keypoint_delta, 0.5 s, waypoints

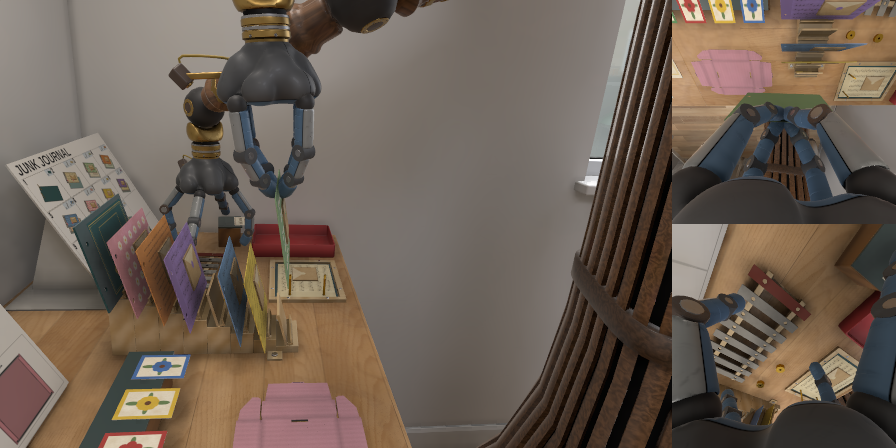R -263 360 983, 1 100 0, 100 -1 -2, 140, tips 0 -82 179, 146 0 157, 0 78 179, -146 0 158. L -70 144 615, 10 100 1, -78 7 62, 0, tips 0 10 178, 11 0 177, 0 -10 178, -11 0 177. Base. Camera 434, 2 30 95, 100 -6 0

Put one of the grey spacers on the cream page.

R465514504504498484488502513t500505500i499500501m500497500r500500500 L499499499505499497498499502t499480487i472500480m502530480r528502479 B500500500
